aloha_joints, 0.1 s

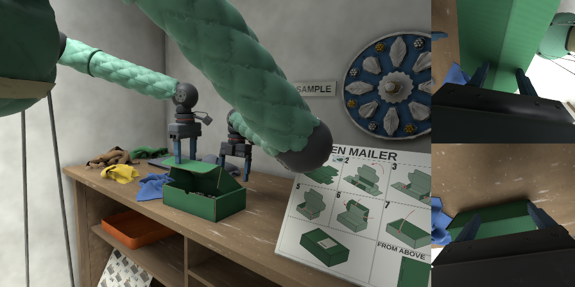R joints 29 37 -34 89 52 -99 53, 747 -342 98, -13 7 -99, -44 -90 0, 100. L joints 79 7 -109 94 77 -71 -25, 634 -199 176, 0 0 -100, -90 44 0, 58. Torso joints 936. Base. Camera -293 -523 379, 96 23 -15, 23 -97 1
[1.387, 0.120, -1.897, 1.641, 1.349, -1.242, -0.437, 0.53, 0.498, 0.649, -0.602, 1.557, 0.904, -1.735, 0.931, 0.91, 0.936, 0.000, 0.000, 0.000]

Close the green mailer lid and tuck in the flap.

[1.385, 0.118, -1.899, 1.637, 1.341, -1.237, -0.445, 0.53, 0.470, 0.646, -0.615, 1.545, 0.884, -1.698, 0.941, 0.91, 0.936, 0.000, 0.000, 0.000]
